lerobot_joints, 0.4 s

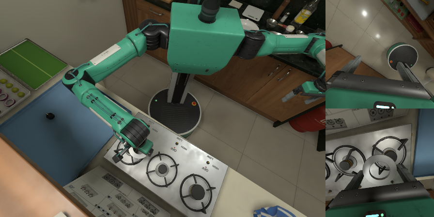R joints 79 47 -70 103 85 -103 82, 582 -251 170, -1 -1 -100, -47 -88 1, 99. L joints 103 105 -82 130 -79 108 -154, 312 504 245, 0 0 -100, 0 -100 0, 110. Torso joints 611. Base. Camera 726 -186 833, -46 4 -89, -6 100 7
{"right_j1.pos": 78.6, "right_j2.pos": 47.2, "right_j3.pos": -70.5, "right_j4.pos": 103.0, "right_j5.pos": 84.8, "right_j6.pos": -103.1, "right_j7.pos": 82.1, "right_grip.pos": 90, "left_j1.pos": 103.3, "left_j2.pos": 105.0, "left_j3.pos": -81.7, "left_j4.pos": 129.9, "left_j5.pos": -78.9, "left_j6.pos": 108.3, "left_j7.pos": -153.6, "left_grip.pos": 100, "t1.pos": 611.1, "forward.pos": 0.0, "left.pos": 0.0, "turn_left.pos": 0.0}

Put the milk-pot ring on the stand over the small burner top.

{"right_j1.pos": 80.3, "right_j2.pos": 33.7, "right_j3.pos": -71.7, "right_j4.pos": 90.6, "right_j5.pos": 81.6, "right_j6.pos": -103.1, "right_j7.pos": 82.9, "right_grip.pos": 81, "left_j1.pos": 103.3, "left_j2.pos": 105.1, "left_j3.pos": -81.7, "left_j4.pos": 129.9, "left_j5.pos": -78.8, "left_j6.pos": 108.3, "left_j7.pos": -153.6, "left_grip.pos": 100, "t1.pos": 611.1, "forward.pos": 0.0, "left.pos": 0.0, "turn_left.pos": 0.0}
